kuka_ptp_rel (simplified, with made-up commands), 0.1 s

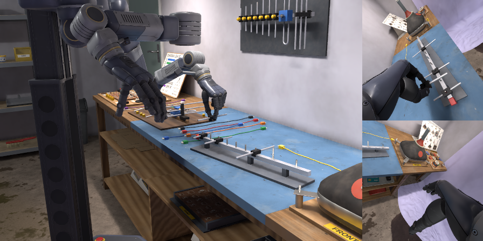R joints 5 88 87 124 -55 -104 -103, 291 -460 264, 0 0 -100, 94 -34 0, 96, tips 15 -12 123, 21 106 124, 4 106 125, -13 107 122, -28 104 102. L joints 43 29 -67 105 38 -76 -13, 457 60 134, 3 -3 -100, -67 74 -4, 6, tips 15 -30 124, 16 -59 125, 7 -45 63, -10 -43 55, -22 -42 51. Torso joints 582. Base. Camera 464 -1270 452, -9 97 -24, 100 9 -4

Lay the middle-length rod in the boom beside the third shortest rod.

R: PTP_REL {A1 0.00, A2 -0.04, A3 0.07, A4 0.02, A5 0.07, A6 0.02, A7 -0.04}
L: PTP_REL {A1 -5.84, A2 2.68, A3 1.33, A4 -3.61, A5 -0.62, A6 1.78, A7 3.39}
L: GRIP(0.0)
